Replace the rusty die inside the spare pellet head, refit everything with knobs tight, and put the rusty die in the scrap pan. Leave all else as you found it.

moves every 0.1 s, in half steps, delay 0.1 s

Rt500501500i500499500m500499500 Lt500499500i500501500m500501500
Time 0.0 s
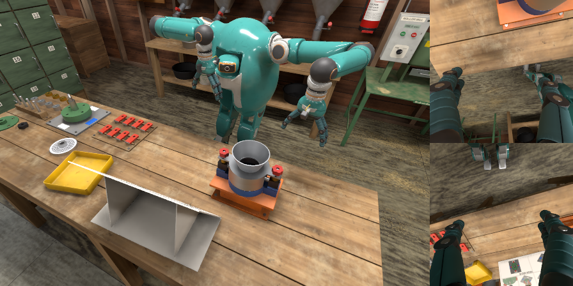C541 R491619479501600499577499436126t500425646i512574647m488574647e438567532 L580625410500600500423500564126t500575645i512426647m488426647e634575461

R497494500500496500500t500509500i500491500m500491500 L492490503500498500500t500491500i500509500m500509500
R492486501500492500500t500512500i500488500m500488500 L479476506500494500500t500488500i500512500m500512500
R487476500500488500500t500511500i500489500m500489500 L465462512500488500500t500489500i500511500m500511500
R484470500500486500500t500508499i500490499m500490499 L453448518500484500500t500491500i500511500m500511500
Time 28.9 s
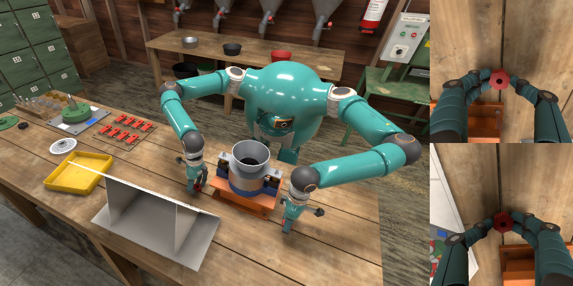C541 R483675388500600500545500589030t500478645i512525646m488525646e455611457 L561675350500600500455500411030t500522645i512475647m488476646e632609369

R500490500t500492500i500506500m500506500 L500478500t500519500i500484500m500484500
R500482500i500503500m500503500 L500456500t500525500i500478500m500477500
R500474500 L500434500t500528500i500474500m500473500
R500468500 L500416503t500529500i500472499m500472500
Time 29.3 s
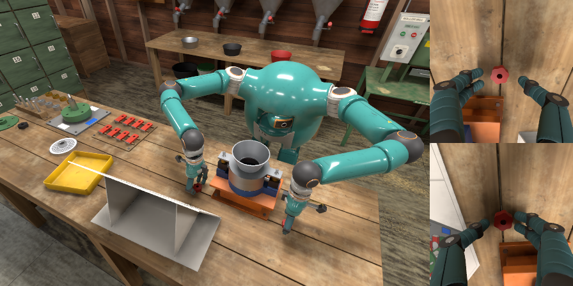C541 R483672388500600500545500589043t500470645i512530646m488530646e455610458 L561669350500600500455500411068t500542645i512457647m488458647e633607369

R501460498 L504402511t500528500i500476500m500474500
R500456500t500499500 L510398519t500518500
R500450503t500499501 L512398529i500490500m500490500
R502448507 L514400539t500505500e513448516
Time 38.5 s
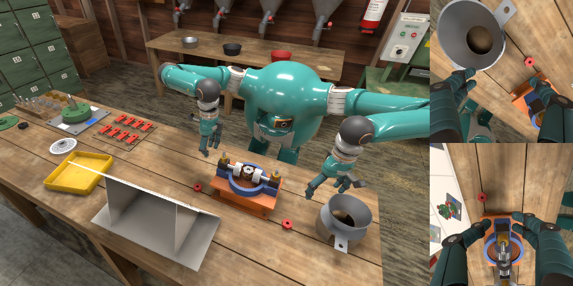C541 R497637401500600500544500590036t500473646i512526647m488526647e456593462 L584640359500600500407500464090t500556646i512450647m488449647e655588379

R527508487 L441486528500428500500t500492500i500512500m500512500
R525508487 L448492526500428500500t500491500i500512500m500512500e457480497
R523508488 L453496523500432500500t500491500i500512500m500512500e463480500
R521508491 L442500527500458500500t500491500i500505500m500510500e450486496
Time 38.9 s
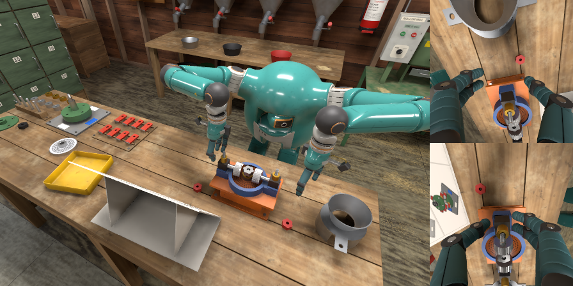C541 R503638398500600500544500590037t500472646i512526647m488527647e460593457 L571637365501600500439500421067t500548646i512464647m488463647e644584378

R518506492 L430506532499484502500t500491500i500505500m500505500e439492494
R513506491 L433512532t500488500i500503500m500504500e440496496
R512504492 L447514525t500492500i500501500m500501500
R510502495 L462514520502500501500t500494499i500507499m500507499
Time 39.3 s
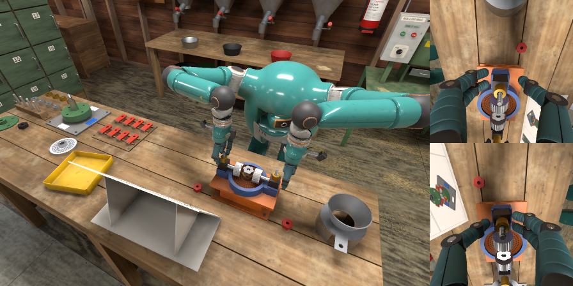C541 R507640396500600500544500590037t500472646i512526647m488527647e462593454 L557639371500600500456500410048t500536646i512471647m488471647e631581377

R508502497 L473510513t500496500i500501500m500501500
Lt500493498i500505499m500505499
Lt500497500i500498500m500498500
L500500500
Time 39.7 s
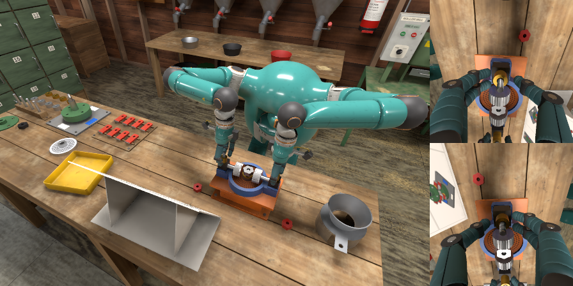C541 R509640395500600500544500590037t500472646i512526647m488527647e463593453 L551641374500600500456500410038t500530646i512475646m488475647e625582377

hold
Rt500505500i500495500m500496500 Lt500497500i500504500m500504500
Rm500495500 Lt500495500
Rt500505500i500495500m500495500
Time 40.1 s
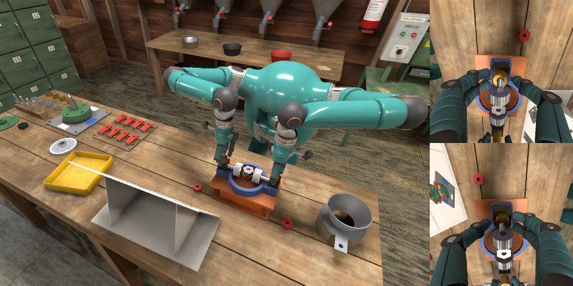C541 R508640395500600500544500590036t500473646i512526647m488526647e463593453 L551641374500600500456500410036t500527645i512474646m488474646e625582377

Rt500505500i500495500m500495500 Lt500495500i500504500m500504500
Rt500505500i500495500m500495500 Lt500495500i500504500m500504500
Rt500505500i500495500m500495500 Li500504500m500504500
Rt500505500i500494500m500495500 Lt500496500i500504500m500504500
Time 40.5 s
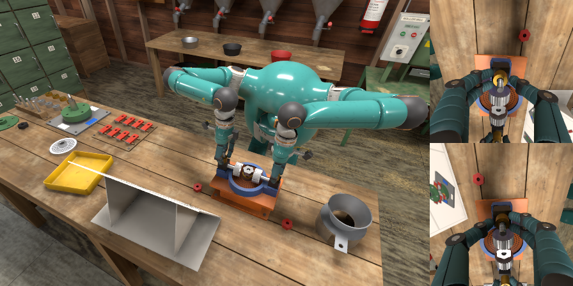C541 R508640395500600500544500590023t500479646i512520647m488520647e463593453 L551641374500600500456500410025t500521645i512479646m488480646e626582377

Rt500505500i500495500m500495500 Lt500496500i500504500m500504500
Rt500501500i500499500m500495500 Lt500496500i500504500m500504500
Rt500504498i500496498m500497498 Lt500501500i500499500m500504500
Rt500511496i500492497m500493497 Lt500497499i500502500m500502500
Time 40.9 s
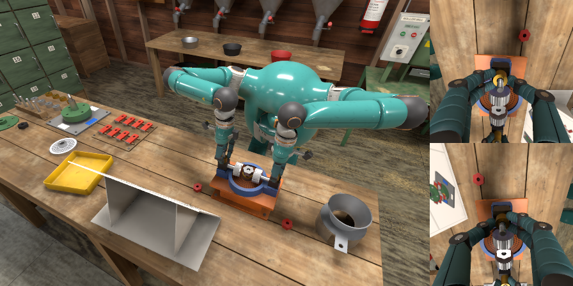C541 R508640395500600500544500590017t500482646i512516647m488517647e463593453 L551641374500600500456500410018t500518646i512483647m488483647e626582377

Rt500516493i500489495m500490495 Lt500491497i500506498m500506498
Rt500512495i500491497m500492497 Lt500485494i500511496m500509496
Rm500491497 Lt500488495i500508497m500508497
R500496500i500491497 L500498500i500509497m500508497
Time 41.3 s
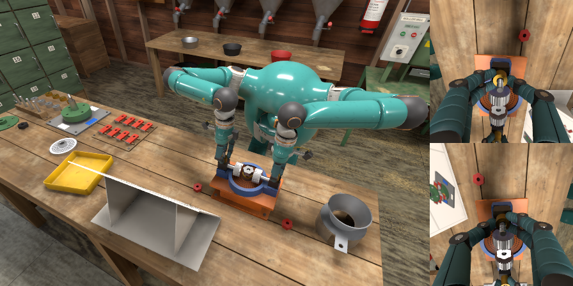C541 R508640395500600500544500590015t500484645i512515646m488516646e463593453 L551641374500600500456500410016t500517645i512483646m488485647e626582377

R500480500t500512496 L500480500t500489496m500509497
R501460498 L500460500
R502438501 L502438501t500488496i500510497
R495424503t500513495i500489497m500490497 L508424497t500487495m500510496
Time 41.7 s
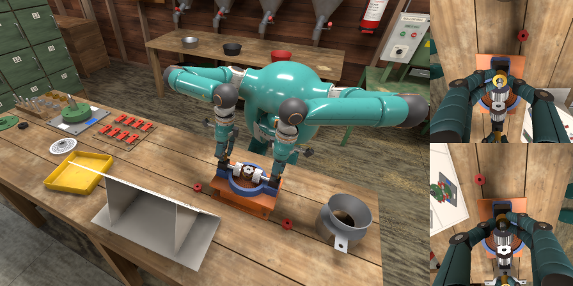C541 R508636395500600500544500590015t500484645i512515647m488516646e463592453 L551636374500600500456500410015t500516645i512484646m488485646e626580377

R460440518t500514494i500488496m500489496e489474528 L538440480t500486494i500512496m500511496
R429476533t500516493i500487495m500487495e464490554 L570476462t500485493i500513495m500512495
R422522535 L577524460
R433562529 L563562467
